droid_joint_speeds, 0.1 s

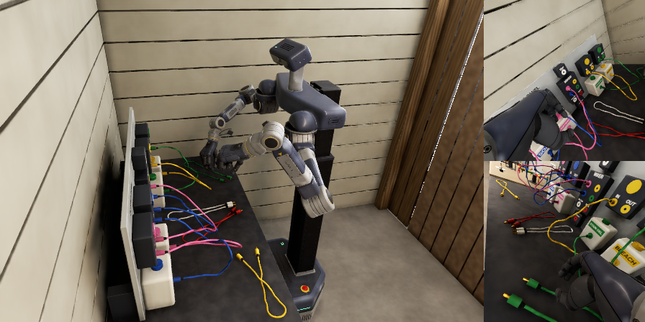R joints 84 78 -116 114 93 -35 -18, 370 -188 72, -11 21 -97, 74 67 6, 21, tips 15 30 123, 24 66 125, 6 66 125, -10 40 66, -21 39 59. L joints 79 76 -36 100 101 -98 -4, 406 340 387, 12 -25 -96, -88 43 -22, 12, tips 15 -28 124, 16 -66 125, 6 -44 75, -10 -40 66, -21 -39 59. Torso joints 600. Base. Camera 620 1329 1014, -22 -83 -51, -97 25 2

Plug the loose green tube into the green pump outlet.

[0.03, -0.07, -0.12, 0.05, -0.19, 0.08, 0.09, 0.91, 0.000, -0.032, 0.009, 0.000, 0.016, 0.009, 0.000, 0.007, 0.009, 0.000, 0.000, 0.010, 0.000, 0.000, 0.000, 0.00, 0.00, 0.00, 0.01, 0.00, 0.00, 0.00, 0.87, 0.000, 0.000, 0.000, 0.000, 0.000, 0.000, 0.000, 0.000, 0.000, 0.000, 0.000, 0.000, 0.000, 0.000, 0.000, 0.001, 0.000, 0.000, 0.00]
